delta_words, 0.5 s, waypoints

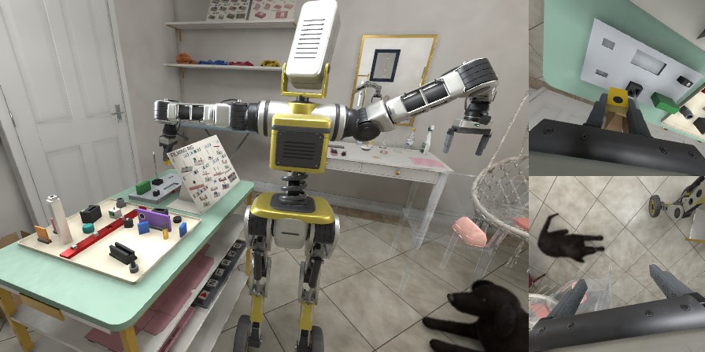R 797 222 907, 0 100 0, -99 0 13, 110. L -505 404 1215, -20 98 1, -9 -1 -100, 33. Base. Camera 560, 2 37 93, 100 -4 0

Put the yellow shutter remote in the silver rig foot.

L left 12 down 74 away 41 tipaway 1 cw 11 close 10 B500500500
